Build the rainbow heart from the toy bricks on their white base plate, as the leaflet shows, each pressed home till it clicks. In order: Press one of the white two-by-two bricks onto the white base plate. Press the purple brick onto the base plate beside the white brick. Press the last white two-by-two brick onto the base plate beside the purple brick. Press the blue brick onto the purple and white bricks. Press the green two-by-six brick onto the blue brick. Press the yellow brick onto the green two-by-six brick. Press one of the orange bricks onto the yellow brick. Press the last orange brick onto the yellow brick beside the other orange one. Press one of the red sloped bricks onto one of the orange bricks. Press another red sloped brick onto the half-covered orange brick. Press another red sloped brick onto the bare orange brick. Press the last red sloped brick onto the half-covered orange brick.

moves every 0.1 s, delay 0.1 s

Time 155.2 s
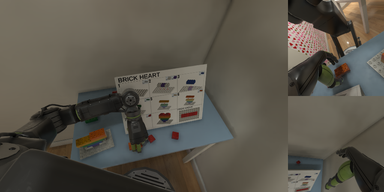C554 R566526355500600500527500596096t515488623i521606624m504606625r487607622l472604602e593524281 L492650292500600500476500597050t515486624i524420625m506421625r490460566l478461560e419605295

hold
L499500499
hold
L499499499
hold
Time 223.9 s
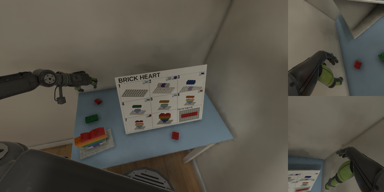C554 R567526355500600500527500596096t515488623i521606624m504606625r487607622l472604602e593524281 L428636360488594532413506450050t515486624i524421626m506421625r490460566l479461560e377557276

L503502499496480498500
L503503499496479498500
L504504499496475496500
L504504500496470495500
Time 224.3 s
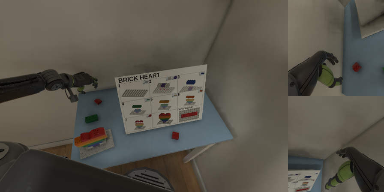C554 R567526355500600500527500596096t515488623i521606624m504606625r487607622l472604602e593524281 L429638359483596521434505425050t515486624i524421626m506421625r490460566l479461560e378559277

L503505499496467494500
L504505498496466493500
L504505498497467493500
L504505498498468493500
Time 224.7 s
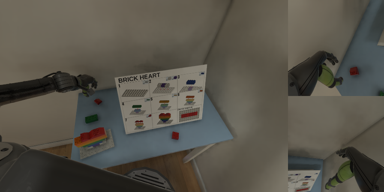C554 R567526355500600500527500596096t515488623i521606624m504606625r487607622l472604602e593524281 L430641358486599507479504402050t515486624i524421626m506421625r490460566l479461560e381565281

L504505497499467492500
L504505497500467492500
L504507496500467492500
L504507496501467492500
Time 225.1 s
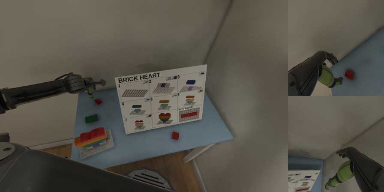C554 R567526355500600500527500596096t515488623i521606624m504606625r487607622l472604602e593524281 L432644357496600501529502404050t515486624i524421626m506421625r490460566l479461560e385572285

L504508495502467493500
L504509495503468494500
L504510496504472494500
L504512495504477496500
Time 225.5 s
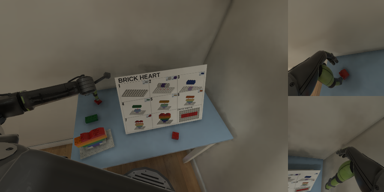C554 R567526355500600500527500596096t515488623i521606624m504606625r487607622l472604602e593524281 L434649356505600506570500428050t515486624i524421626m506421625r490460566l479461560e390581288

L503508496502486498500
L502502498501495499500
L500499499500499500500
hold
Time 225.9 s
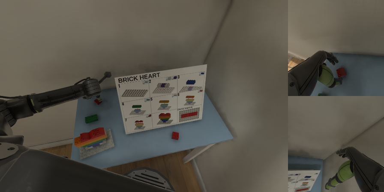C554 R566526355500600500527500596096t515488623i521606624m504606625r487607622l472604602e593524281 L434651355506599508579500438050t515486624i524421626m506421625r490460566l479461560e392584289

hold
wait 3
L501509497t500499500i500501500
L501519496t500494500i500503500m500503500r500500499l500500499
L500520496t500496500i500504500m500504500r500500501l500500499
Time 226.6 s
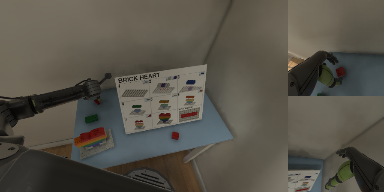C554 R566526355500600500527500596096t515488623i521606624m504606625r487607622l472604602e593524281 L434656355506599508579500438048t515484624i524422626m506421625r490460566l479461560e393586289

R501499498 L500515498t500496500m500502500r499500500
L501508499t500501500r500500501l500500501
Lt500500501m500501500
hold
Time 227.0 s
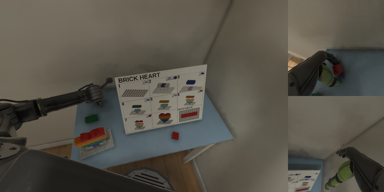C554 R566526355500600500527500596096t515488623i521606624m504606625r487607622l472604602e593524281 L434660355506599508579500438042t515482625i524425626m506424625r490460566l479461560e394588289

hold
L501500499t500494499i500506499m500505500
Lt500493499
Li500506500m500505500
L501500498t500496500i500504500m500505500
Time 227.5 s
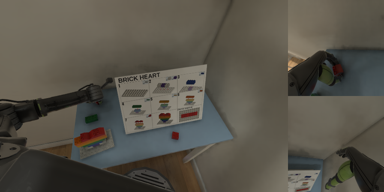C554 R567526355500600500527500596096t515488623i521606624m504606625r487607622l472604602e593524281 L434660355506599508579500438032t515476624i524430625m506428625r490460566l479461560e394588289

Lt500497500i500504500
Lt500502500i500499500m500504500
Lm500502500
L500498499t500495499i499502500r500500499l500500499
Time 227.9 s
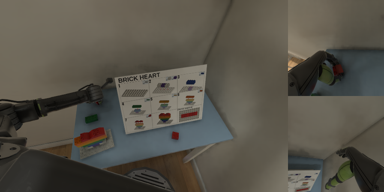C554 R566526355500600500527500596096t515488623i521606624m504606625r487607622l472604602e593524281 L434660355506599508579500438031t515477624i524431625m506431625r490460566l479461560e394588289

L500486499500502500500t501489498i499506499m500503499r500500497l500500497
L501472499500506500500t501486497i499508498m500505498l501500497
L500467499500517500500m500506498r500500497
L500469500500528500500r500500497l501499497
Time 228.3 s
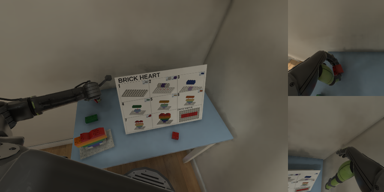C554 R566526355500600500527500596096t515488623i521606624m504606625r487607622l472604602e593524281 L434651354507599507570500429027t515474624i523433625m506432625r490460563l479461557e390582287

L500472500500534500500
L501475500500535500500r500500497
L501477499500534499500r500500497l500500498
L501478499500534499500
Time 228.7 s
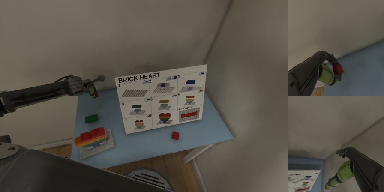C554 R567526355500600500527500596096t515488623i521606624m504606625r487607622l472604602e593524281 L435641355510599502526500403027t515475624i523433625m506432625r490460560l479460554e381568281

L501479499500534500500r500499497l500500498
L501481498500534500500
L500483496500532499500
L500483495501530499500r499499499l500499499
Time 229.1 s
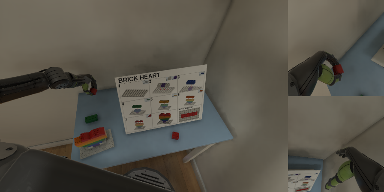C554 R567526355500600500527500596096t515488623i521606624m504606625r487607622l472604602e593524281 L435633354510599497475499403027t515475624i523433625m506432625r491459557l479460552e377559276

L501485494501529500500
L501486493500530500500
L501486491500531500500r500499499l500499499
L501487488500533500500
